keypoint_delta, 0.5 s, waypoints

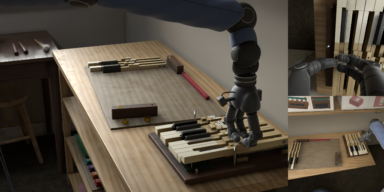R 280 637 1228, 4 100 -4, -32 5 95, 6, tips 0 -15 160, 15 13 160, -15 13 161. Base. Camera 714, 0 37 93, 100 1 0

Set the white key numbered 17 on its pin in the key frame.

R500510500502500496499501504t500499500i500501500m500501500 B500500500
